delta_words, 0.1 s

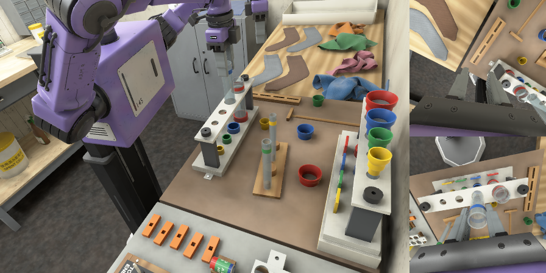R 6 340 707, 0 100 0, 44 0 90, 33. L 135 347 922, 0 100 1, -11 1 -99, 37. Base. Camera 583, -10 63 77, 99 16 0

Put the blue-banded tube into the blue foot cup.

R down 45 near 1 tipaway 0 close 6 L right 0 B500500500
